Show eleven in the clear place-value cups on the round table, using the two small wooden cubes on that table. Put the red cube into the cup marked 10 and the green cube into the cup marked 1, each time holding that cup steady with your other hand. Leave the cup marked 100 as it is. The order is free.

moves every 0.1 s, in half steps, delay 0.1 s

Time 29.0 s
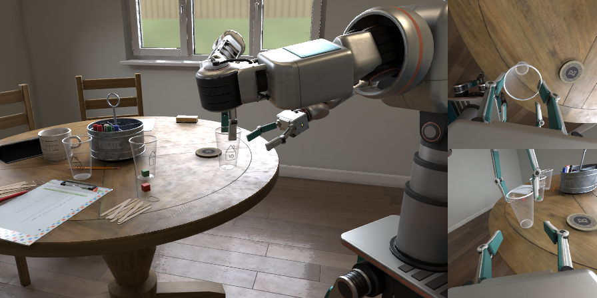C519 R528597548418534453451500587104e654541606 L506584539499600500475499597081e497535456

R457520476 L565528521
R472512485 L531522511
R485506492 L508514503
hold
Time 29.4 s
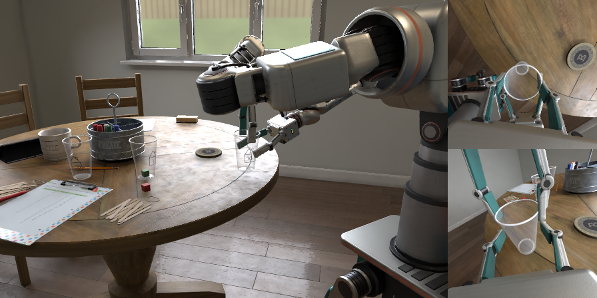C519 R520600544418534453450500587087e646542597 L519588543499600500475500597081e497538463

L500502500
R500500500500500500484 L500500500500500500522
hold
hold
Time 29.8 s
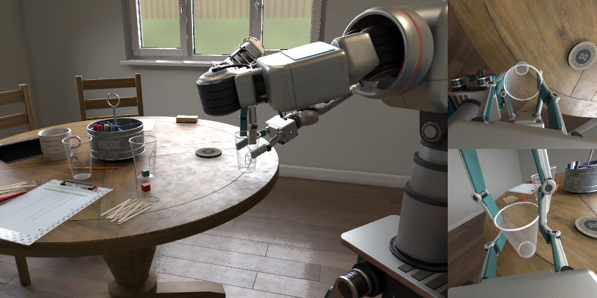C519 R519601543418534454450499587074e645542596 L519589543500600500475500597081e498539463

hold
hold
hold
L500486500
L500470500500502500500
